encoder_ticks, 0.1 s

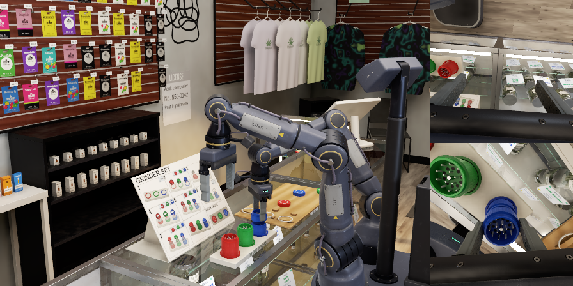R joints -27 38 21 87 -28 75 -173, 408 51 93, 0 0 -100, 77 -64 0, 55. L joints -23 0 -46 59 -20 111 -32, 309 473 323, 0 0 -100, 0 100 0, 110. Torso joints 536. Base. Camera -368 1510 748, 54 -81 -23, -83 -55 0
1736,2479,2285,3035,1735,2896,83,55,1784,2047,1522,2724,1822,3314,1686,110,536,0,0,2048

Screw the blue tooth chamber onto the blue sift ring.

1754,2488,2319,3035,1712,2901,91,45,1785,2048,1522,2722,1822,3315,1685,110,535,0,0,2048
